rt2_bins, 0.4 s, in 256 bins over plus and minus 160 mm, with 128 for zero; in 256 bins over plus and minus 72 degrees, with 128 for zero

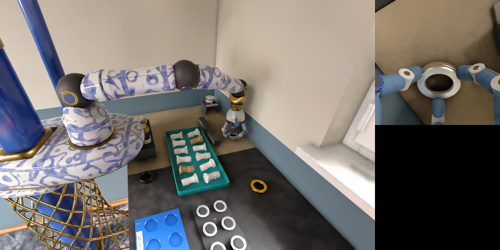R 656 157 801, 1 1 -100, -68 73 0, 48, tips 0 -30 145, 28 18 145, -27 17 145. Base. Camera 330 -597 1354, 10 84 -53, 99 -13 -3

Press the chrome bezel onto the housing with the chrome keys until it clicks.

0 128 128 168 128 128 128 197 128 128 130 128 126 129 128 129 129 128 128 128
